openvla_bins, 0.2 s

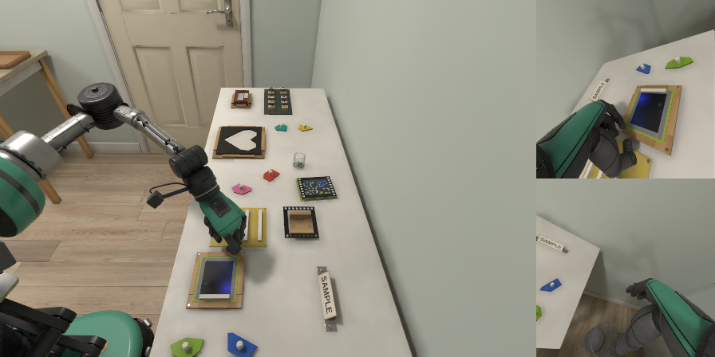R -164 262 254, -1 74 68, 95 21 -21, 96, tips 15 -12 123, 21 106 124, 4 106 125, -13 107 122, -28 104 102. L -103 162 676, -1 74 68, -75 -45 49, 9, tips 18 -29 106, 17 -64 108, 7 -43 74, -10 -40 66, -21 -39 60. Base. Camera 1410, 1 -73 -68

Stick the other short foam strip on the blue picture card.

128 128 128 128 128 128 255 128 128 128 128 128 128 128 128 128 128 128 128 128 128 128 130 112 145 129 98 100 26 128 128 128 128 128 128 128 128 128 128 128 128 128 128 128 128 128 128
